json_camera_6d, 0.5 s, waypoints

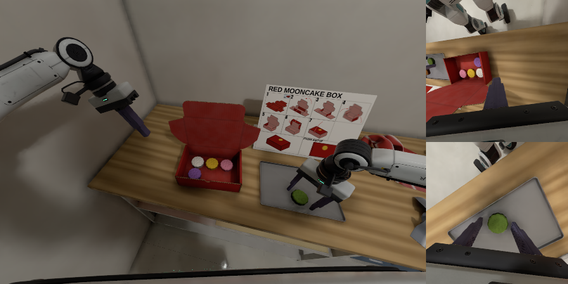R 331 204 531, 0 67 74, -61 -59 53, 80. L -242 -34 509, 34 66 67, -93 14 33, 0. Base. Head -2 48. Camera 1356, 0 -67 -74
{"right": {"position": [0.331, 0.204, 0.531], "rotation": [-0.792, 0.455, -0.407, -0.611, -0.588, 0.530], "gripper": 0.080}, "left": {"position": [-0.242, -0.034, 0.509], "rotation": [-0.126, 0.738, -0.663, -0.933, 0.139, 0.332], "gripper": 0.000}, "base": [0.000, 0.000, 0.000], "head": [-0.031, 0.839]}

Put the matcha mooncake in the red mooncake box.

{"right": {"position": [0.331, 0.204, 0.531], "rotation": [-0.791, 0.462, -0.401, -0.612, -0.588, 0.529], "gripper": 0.051}, "left": {"position": [-0.242, -0.034, 0.509], "rotation": [-0.126, 0.738, -0.663, -0.933, 0.139, 0.332], "gripper": 0.000}, "base": [0.000, 0.000, -0.001], "head": [-0.031, 0.838]}
